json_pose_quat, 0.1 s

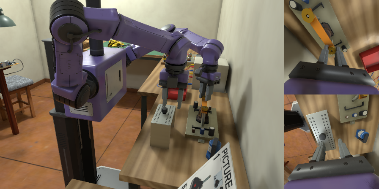R 414 -150 982, 0 0 -100, 100 -3 0, 43. L 536 73 929, -1 0 -100, -76 65 0, 24. Base. Camera 492 -858 1329, -24 88 -41, 96 27 1
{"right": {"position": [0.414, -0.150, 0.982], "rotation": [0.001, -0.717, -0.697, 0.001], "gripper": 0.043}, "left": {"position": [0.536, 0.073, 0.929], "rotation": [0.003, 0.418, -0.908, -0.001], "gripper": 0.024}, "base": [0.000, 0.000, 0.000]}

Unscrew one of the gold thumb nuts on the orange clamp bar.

{"left": {"rotation": [0.003, 0.595, -0.804, -0.001], "gripper": 0.000}}
